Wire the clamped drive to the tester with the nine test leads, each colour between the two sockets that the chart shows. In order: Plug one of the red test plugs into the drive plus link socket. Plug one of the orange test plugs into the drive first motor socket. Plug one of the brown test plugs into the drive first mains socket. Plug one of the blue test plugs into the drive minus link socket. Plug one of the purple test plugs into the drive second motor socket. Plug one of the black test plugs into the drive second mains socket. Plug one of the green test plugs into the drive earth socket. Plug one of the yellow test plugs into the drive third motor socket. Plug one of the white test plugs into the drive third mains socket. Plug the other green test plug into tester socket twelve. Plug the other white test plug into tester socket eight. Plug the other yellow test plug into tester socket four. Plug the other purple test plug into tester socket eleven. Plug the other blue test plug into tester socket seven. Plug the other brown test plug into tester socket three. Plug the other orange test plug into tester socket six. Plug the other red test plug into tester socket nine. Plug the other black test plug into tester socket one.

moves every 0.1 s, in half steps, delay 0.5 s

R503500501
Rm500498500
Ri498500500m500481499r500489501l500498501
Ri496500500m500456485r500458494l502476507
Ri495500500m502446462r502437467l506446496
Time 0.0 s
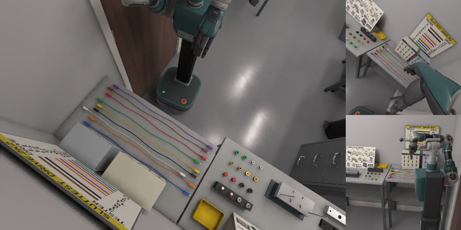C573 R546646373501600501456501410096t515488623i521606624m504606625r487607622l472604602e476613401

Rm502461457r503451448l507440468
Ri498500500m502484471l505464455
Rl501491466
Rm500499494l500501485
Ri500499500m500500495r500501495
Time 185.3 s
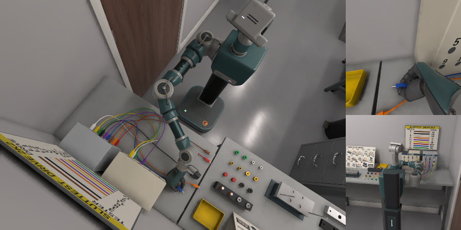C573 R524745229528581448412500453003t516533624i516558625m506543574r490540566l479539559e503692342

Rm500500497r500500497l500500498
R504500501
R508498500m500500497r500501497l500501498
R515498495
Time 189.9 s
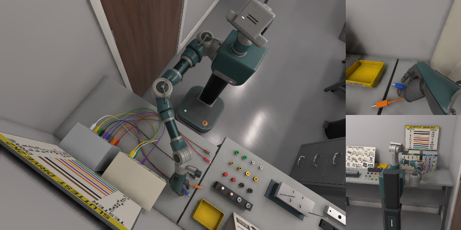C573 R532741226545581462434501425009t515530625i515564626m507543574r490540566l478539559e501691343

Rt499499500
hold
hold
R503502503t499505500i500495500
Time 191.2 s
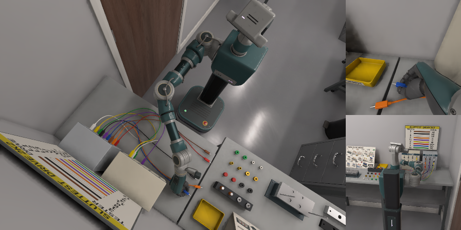C573 R532744224545581462436500423002t516534625i516559626m507543574r490540566l478539559e504694341

R500464518500510500500t501512496m500500497r500500497l500500498
R495452539501520499500m500500497r500500497l500500498
R491444564501532499500t502513496i502486495m500500497l500500498
R487444583501542499500m500500497r500501497l500501498
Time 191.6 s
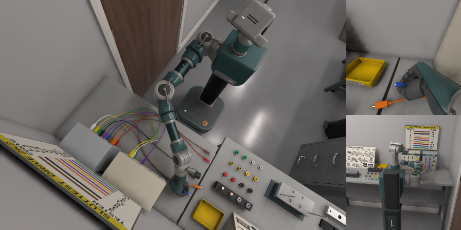C573 R532745224545581462436500423000t516536624i517558625m507543571r490540563l479539557e504694341

R479448592503550497500t502516494i502483493m500500497
R472452591503554497500t502519493i503481492m500501498l500501499
R462456587504554498500t503522491i504479490r499501499l500501499
R453458582504554498500t503524490i504476489m500501499
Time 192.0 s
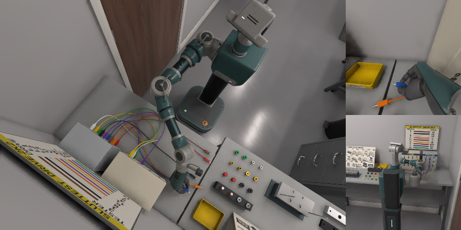C573 R531736230541581458428501431000t515536624i517558626m507544567r490540559l479540553e500689344

R442462577505556497500t503527488i504474487r499502499
R435464573505556497500
R429468568504554498500
R425470559503554497500i504474487
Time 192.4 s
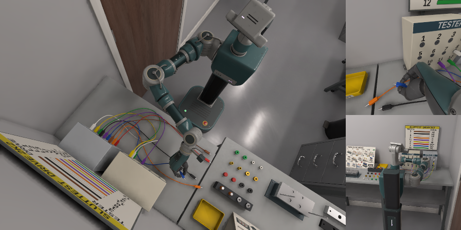C573 R525725248525580446408503462000t516536624i517557625m507544564r490541557l478541552e491681353

R423478547503554497500
R424486531504554498500
R431498508504550498500
R440508489503542497500
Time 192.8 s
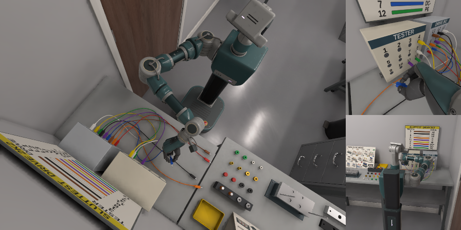C573 R511717264503581442400505501000t516536624i517557625m507545563r490543556l478542551e487675359

R453514477501530499500t504523490i505477489
R466514475503520500500t503515495i503485494
R482512481501510501500t503517494i503483493
R492508488t501511496i502488496
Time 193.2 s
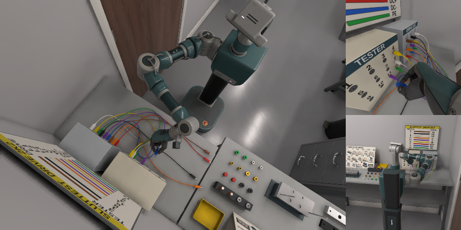C573 R493713273483582445408507539000t516536624i516557625m507545563r490543556l478542551e486673362

hold
hold
R503498500t500512496
hold
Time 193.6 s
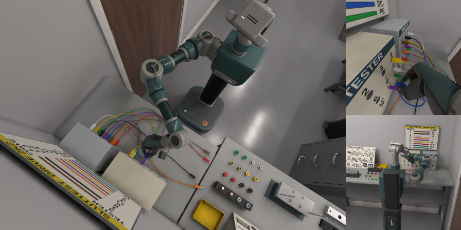C573 R483716269473583452418507557000t517536624i516558625m507545563r490543556l478542551e490675356

hold
R501498499
R500498494499498499500
R498500490499496499500
R495500490500496500500
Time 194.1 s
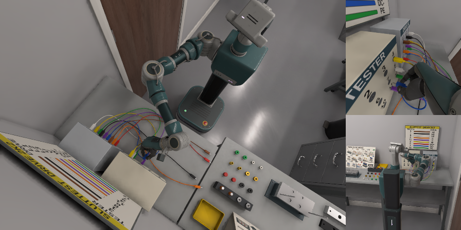C573 R482717268472583451418507557001t517536624i516558625m507545563r490543556l478542551e491675355

R497498489
R498498490
R498498493
R498500496
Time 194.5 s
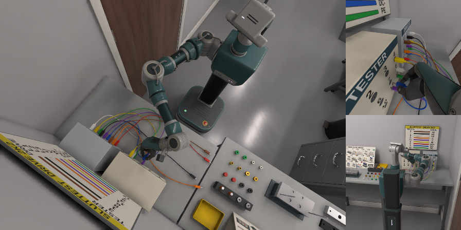C573 R482717267473583451418507557001t517536624i516558625m507545563r490543556l478542551e491675354

Rt500514495i503485494
Rt501517494i504482493
Rt501520493i504479491
Rt502522491i503477489
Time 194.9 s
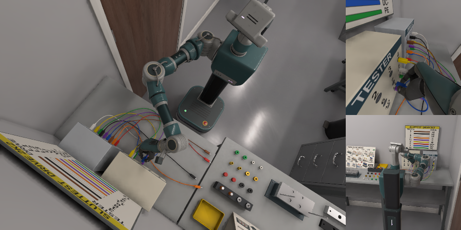C573 R480717265474583451417507556001t517536624i516558625m507545563r490543556l478542551e492675353

Rt502524489i503474487
Rt502522491i504477490
Rt503529487i506471485
R501498499t503533484i506467481
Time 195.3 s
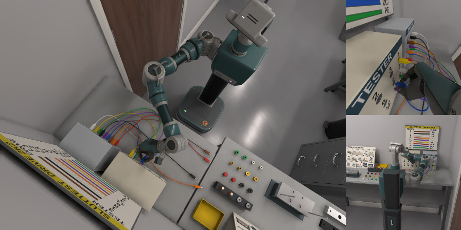C573 R480717265474583451417507556000t517536624i518558626m507545563r490543556l478542551e492676353

R501500496t504537480i507463477
R501500493t504534483i507466480
R498500490t504537480i508463477
R497500489
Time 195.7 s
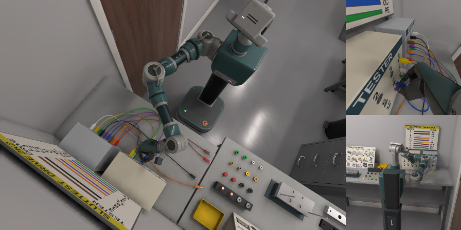C573 R480717264474583451417507556000t517536624i517558625m507545563r490543556l478542551e492676353

R496500486
R496502486
R496502486
R498500487
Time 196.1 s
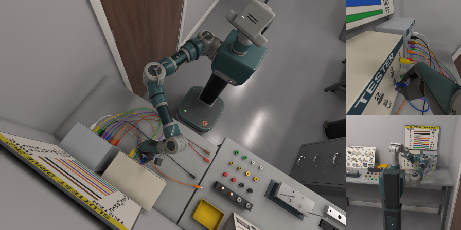C573 R480717264474583451417507556000t516537624i516557625m507545563r490543556l478542551e492676353

R498500490
hold
Rt507535480
R501500496
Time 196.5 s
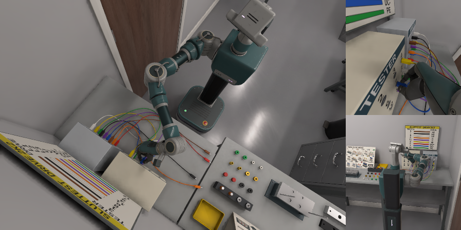C573 R479717262474583451417507556000t515537624i516558625m507545563r490543556l478542551e494676351

R503500503
R505498507
R508498510
hold
Rt504529486i507467482m500500499
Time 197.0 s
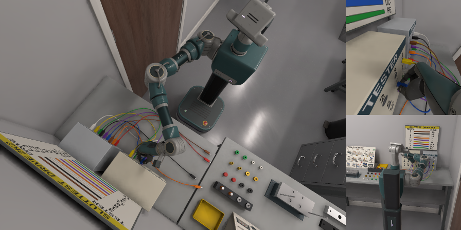C573 R479717262474583451417507556000t514538623i516558625m507545563r490543556l478542551e494676351

Rt503528487i506468483
Rt504532484i508465480
Rt503527488i506471485
Rt501510497i502490497
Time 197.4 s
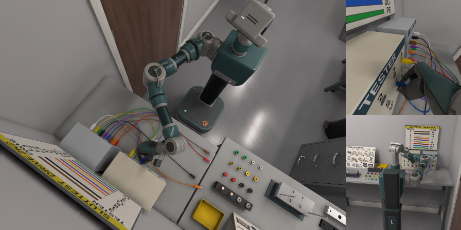C573 R479717263474583450417507556000t517538623i516558625m507545563r490543556l478542551e493676352

Rt500500499i500501500
Rt500499500i500502500
R504498504500500500500t499499500i499502500
Rt499498500i499502500
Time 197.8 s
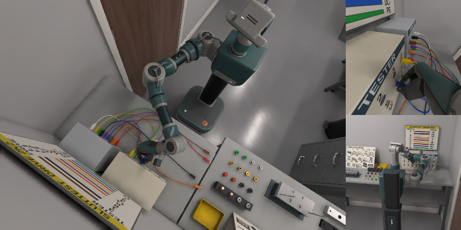C573 R479717263474583450417507555000t517537624i516557625m507545562r490543556l478542551e492676352

Rt499495500i499504500m500500502r500499501l500499501
Rt499495500m500500504r500499502l500500503
Rt499497500i500501500m500499508r500498506l501498505
Rt499499500m499499505r500499504l500499503
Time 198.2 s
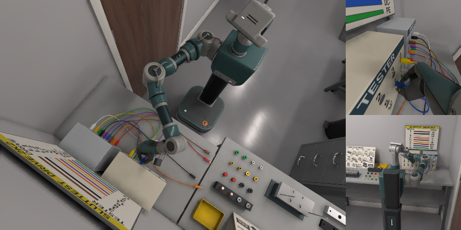C573 R479717263474583450417507555003t518535624i516560626m507545562r490543556l478542551e492676353

R504498501t499500500l501498505
R504492504m500499504r501498503
R510484509500498500500
R521474522500492500500r500499503
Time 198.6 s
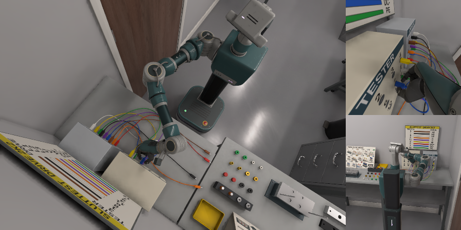C573 R479717263474583450417507555010t517530624i515564626m507545565r490542558l478541553e492676353

R535470536499484501500m500500502l500500501
R555476549499472501500m499501502
R572484557499460501500r500501501
R588496555500452503500r500501501
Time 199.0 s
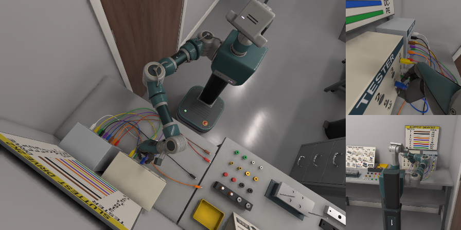C573 R480716264474583450417507555009t516530624i515564626m506543571r490540563l479539559e492675353

R597506547499448504500
R605514535497448503500
R609518528499448501500
R610520524500446503500
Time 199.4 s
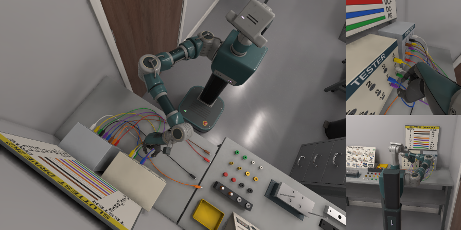C573 R489711272482582446409507541009t516530624i515564626m506543574r490539565l478539560e487672360

R610520521499446501500e495504506
R607524518499446501500
R604526516499446501500
R597534509499448501500
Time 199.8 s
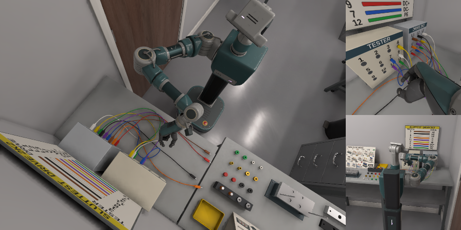C573 R510712280501581441400505505009t516530624i515564626m506544574r490540566l478539560e482672369

R588540501499450501500
R578546494499452501500
R565550488499456501500
R549552485499462501500
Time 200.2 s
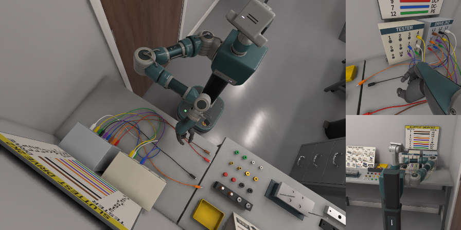C573 R534717285522581445406503466009t516530624i515564626m506544574r490540566l478539560e481673369

R539548484499468501500
R528538487497478500500e503518494
R516524491497486500500e504510496
R508510494
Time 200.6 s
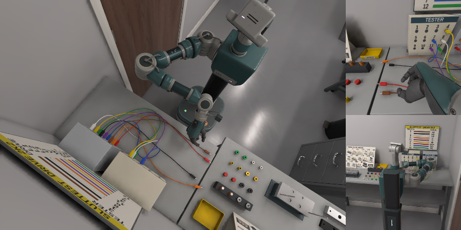C573 R552726285539581456424502435009t516530624i515564626m506544574r490540566l478539560e482678366

R504504498500498500500
hold
R500500500
hold
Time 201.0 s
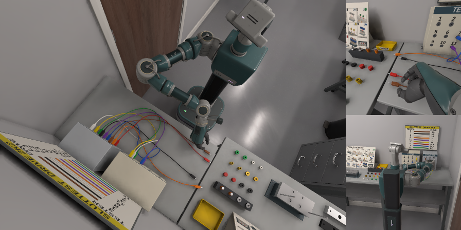C573 R560736282547581464440500420009t516530624i515564626m506544574r490540566l478539560e483684364

R504502496
R508506488500498500500
R510514480
R511518475500496500500
R511522475
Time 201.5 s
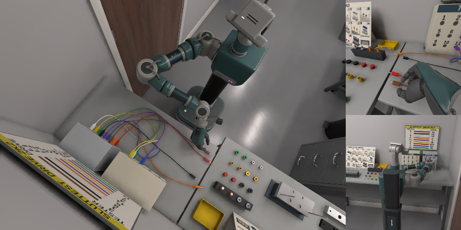C573 R560737281548581465441500419009t516530624i515564626m506544574r490540566l478539560e483685363

R507522480500498500500
R507520490
R503518497
R503512500
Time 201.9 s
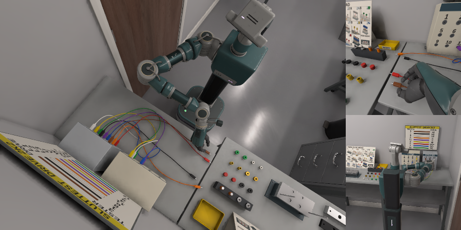C573 R561738279548581466442500419009t516530624i515564626m506544574r490540566l478539560e484686362

R503508500
Ri500501500
hold
Ri499501500
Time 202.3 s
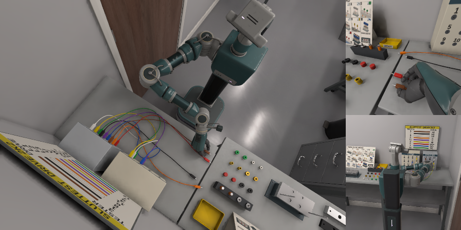C573 R562743275549581467444500417009t516530624i515564626m506544574r490540566l478539560e486689359

Rt499500501
Rt499502500i500498500
R503502503t499504500i500495500
R503500503t499505500
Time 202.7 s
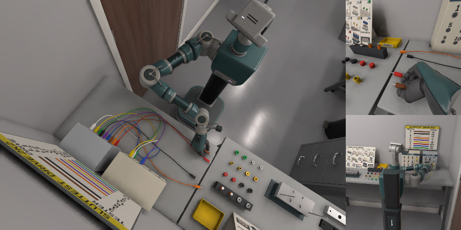C573 R562744275549581467444500417009t516530624i515563625m506544574r490540566l478539560e487691359

R503500503t499505500i500494500
Rt499505500i501495500
R501500501t500505498i501494498
Rt501515494i503485493m500500497r500501498l500501498
Rt502524490i504477489r500500497l501500497
R503498500t501516494i502485494m501500497r500500497l501501497
R501490501t501512496i501489496m501500497r500500497l501501497
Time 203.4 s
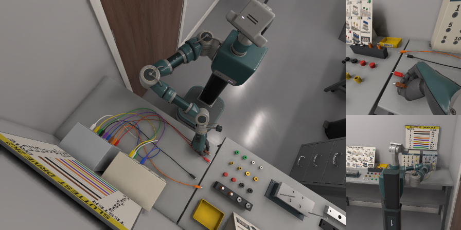C573 R563744275549581467444500417003t516533625i516559626m506544574r490540566l478539560e486690359

R501480501m500500497r500500497
R490464502500508500500m500500497r500500497l500500498
R479448503500516500500m500500497r500500497l500500498
R462438503503528500500
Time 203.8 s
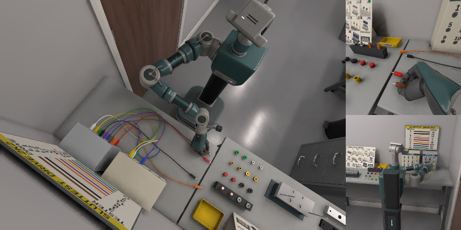C573 R562744275549581467444500417000t516535624i517557625m506544572r490540564l479539558e486690359

R445430502503540500500m500500497r500501498l500501498
R434430502501548499500t501513496i502487495m500500497r500501498l500501498
R428434502501552499500t502516495i503484494m500500497e500454508
R424438501501552499500t502519493i503482492m500501498r499501499l500501499
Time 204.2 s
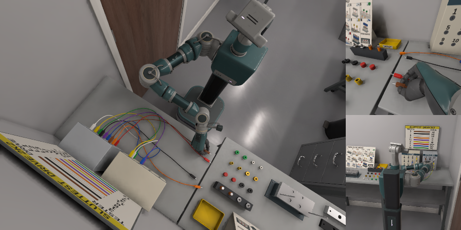C573 R561740275548581466442500419001t516535624i516557625m506544569r490540560l479540555e486688360

R421442499501552499500t503522492i504479491
R415448499504554498500t503524490i505477489r500501499
R412450499504554498500t503526489i505475488r500502499
R411456498501552499500
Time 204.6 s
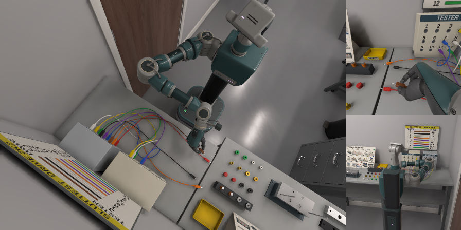C573 R549726275538581455422502437001t516535624i516557625m507544565r490541558l478541552e485680362

R411458498501552499500
R411460498503552500500t503523491i504478490m500500499
R412462496503552500500t503525489i505476488
R415470493501552499500t503523491i504478490e516474488
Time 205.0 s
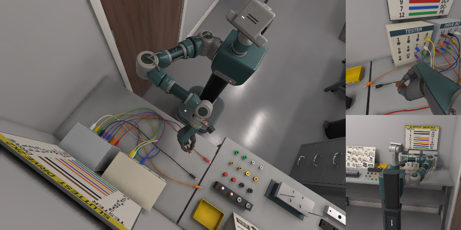C573 R531713275520581445404504472000t516535624i516557625m507545563r490542556l478542551e485672364

R417478490501550499500t502515495i502485494l500500499e522468485
R427490486501544499500t502511496i502489496e524474479
R438502479501536499500t502513496i502487496e527482473
R453510477501526501500t501512496i502489496e524494470
